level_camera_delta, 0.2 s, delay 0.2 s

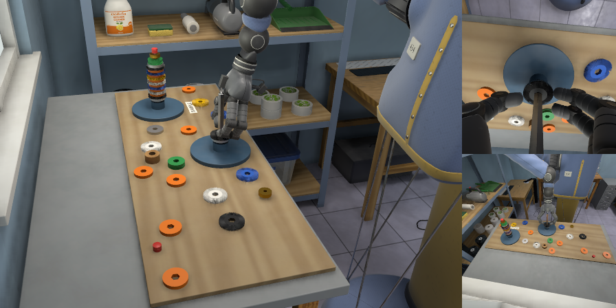R -12 588 1113, -30 95 -10, 30 -1 -95, 49, tips 0 -39 162, 15 33 161, -15 33 161. Base. Camera 668, 1 51 86, 100 -2 0

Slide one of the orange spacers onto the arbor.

R500423501503500492502t500502499i500503502m500503502 B500500500
